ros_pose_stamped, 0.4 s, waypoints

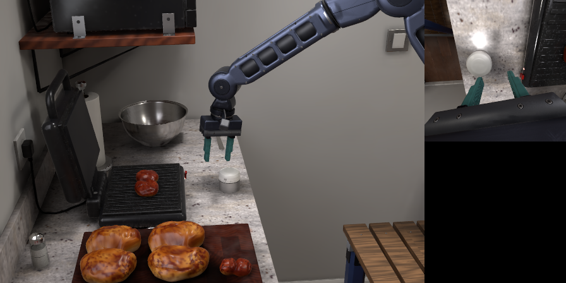R 444 627 98, -1 11 -99, -22 97 11, 53. Camera -1015 737 798, 91 -6 -41, -7 -100 -2
pose: {position: {x: 0.4439, y: 0.6270, z: 0.0981}, orientation: {x: -0.111, y: 0.992, z: 0.058, w: 0.001}}
gripper: {position: 0.0530}

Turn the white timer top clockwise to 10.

pose: {position: {x: 0.4238, y: 0.5938, z: 0.0953}, orientation: {x: -0.174, y: 0.985, z: 0.000, w: 0.001}}
gripper: {position: 0.0821}
